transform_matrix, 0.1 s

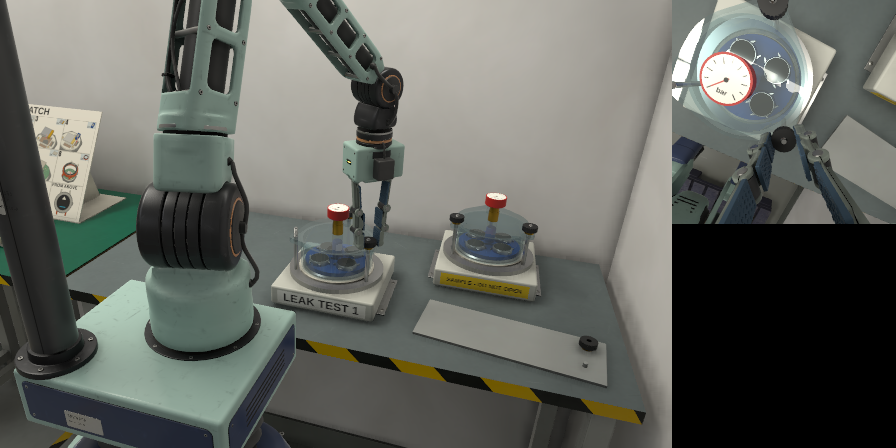R 405 -137 1006, 0 0 -100, 65 -76 0, 28. Base. Camera -475 -323 1437, 87 25 -41, 29 -96 3
matrix: 0.760 0.650 0.004 0.405 0.650 -0.760 -0.002 -0.137 0.002 0.004 -1.000 1.006; gripper: 0.028
base: 0.000 0.000 0.000

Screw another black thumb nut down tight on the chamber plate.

matrix: 0.970 0.244 0.003 0.405 0.244 -0.970 -0.003 -0.137 0.002 0.004 -1.000 1.006; gripper: 0.018
